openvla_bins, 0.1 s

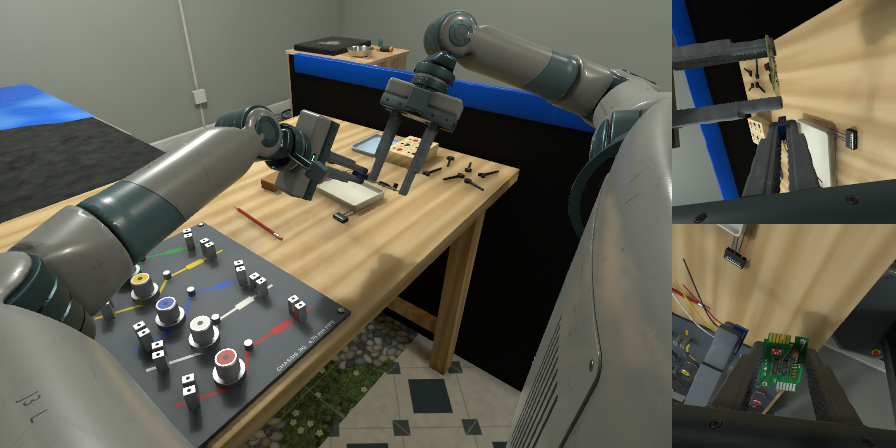R 94 -74 712, -37 91 16, 86 40 -30, 49. L 40 -92 745, 61 10 79, -36 92 16, 8. Camera 467, -1 -83 -55

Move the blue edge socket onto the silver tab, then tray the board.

128 128 128 114 163 134 77 127 128 129 128 128 128 0
